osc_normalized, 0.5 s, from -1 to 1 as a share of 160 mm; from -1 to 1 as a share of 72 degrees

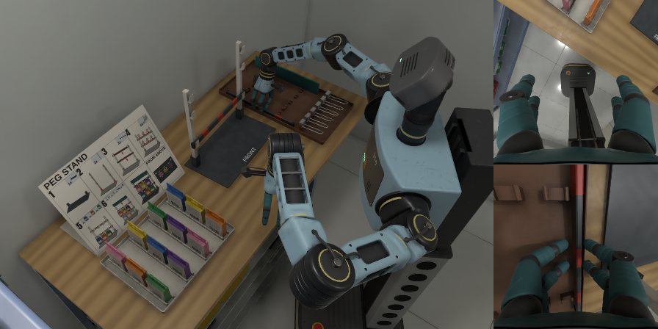R 445 -576 808, 14 23 -96, 49 83 27, 20, tips 19 -18 131, 19 18 132, -19 18 132, -19 -18 131. L 366 85 1094, 6 -5 -100, 2 -100 5, 112, tips 19 66 131, 19 -66 131, -19 -66 131, -19 66 131. Base. Camera 376 724 2015, 6 -63 -77, -100 -10 0

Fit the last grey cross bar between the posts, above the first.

[-0.004, -0.008, 0.012, 0.000, 0.000, 0.000, 0.84, -0.004, 0.048, 0.000, 0.000, -0.011, -0.007, 0.000, -0.021, -0.004, 0.000, 0.045, 0.000, 0.000, 0.000, 0.000, 0.000, 0.000, 0.000, -1.00, 0.000, 0.000, 0.000, 0.000, 0.000, 0.000, 0.000, 0.000, 0.000, 0.000, 0.000, 0.000, 0.000, 0.000, 0.000]
